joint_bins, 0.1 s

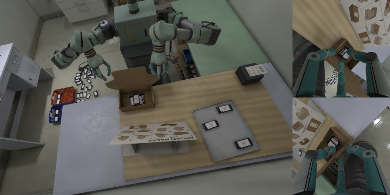R joints 92 53 -49 128 -137 143 8, 411 -243 1111, 33 12 -94, -92 -16 -35, 34, tips 0 -25 147, 21 12 147, -22 13 147. L joints 104 29 -70 112 -132 126 29, 475 83 1121, 34 -11 -94, 92 -16 35, 34, tips 0 25 146, 22 -12 146, -22 -12 147. Torso joints 325. Base. Camera 924 43 1785, -43 -7 -90, 12 98 -13

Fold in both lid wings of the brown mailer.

122 129 129 132 127 124 132 62 128 128 128 128 128 128 128 128 128 125 125 131 142 126 130 143 62 128 128 128 128 128 128 128 128 128 128 128 128 128
